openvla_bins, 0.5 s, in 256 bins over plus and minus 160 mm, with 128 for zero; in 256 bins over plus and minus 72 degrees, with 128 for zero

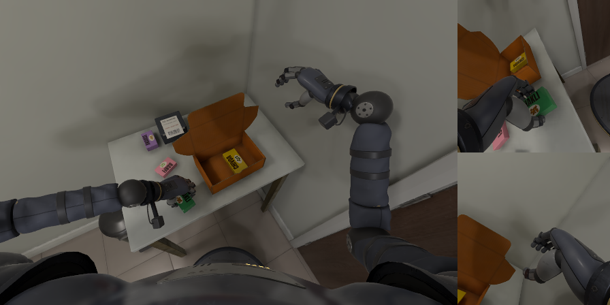R 164 -172 560, -41 4 91, -42 -90 -15, 50, tips 15 15 124, 21 79 125, 4 79 125, -12 80 122, -27 82 109. L -164 170 699, 1 54 84, -80 51 -32, 46, tips 16 -14 124, 21 -75 125, 4 -75 125, -13 -74 121, -28 -73 109. Base. Head 2 57. Camera 738, 0 -54 -84

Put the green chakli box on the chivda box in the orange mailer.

128 128 128 128 128 128 133 128 128 128 128 128 128 128 128 128 128 128 128 128 128 128 132 118 122 128 129 129 82 128 128 128 128 128 128 128 128 128 128 128 128 128 129 128 128 128 128 128 128
